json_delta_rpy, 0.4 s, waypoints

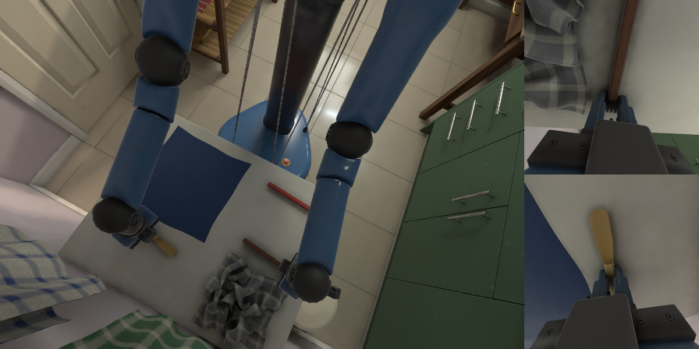R 687 -116 795, 12 0 -99, 98 -16 12, 13. L 600 291 793, 0 0 -100, -99 13 0, 23. Base. Camera 605 140 1521, -30 -6 -95, -45 89 8

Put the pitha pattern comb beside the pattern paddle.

{"right": {"position": {"x": -18.8, "y": -0.1, "z": 37.8}, "rotation": {"roll": 0.1, "pitch": -0.2, "yaw": 0.0}, "grip": 0.00}, "left": {"position": {"x": -4.9, "y": -4.5, "z": 39.1}, "grip": 0.00}, "base": {"forward": -0.2, "left": -0.2, "turn_left": 0.0}}
